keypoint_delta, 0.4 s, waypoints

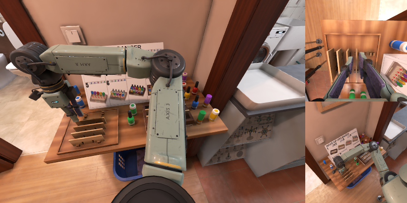R -317 390 317, 1 100 0, -19 0 98, 16. Base. Camera 476, 0 70 72, 100 0 0

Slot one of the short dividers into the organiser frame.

R498523500498501501498501501 B500500500
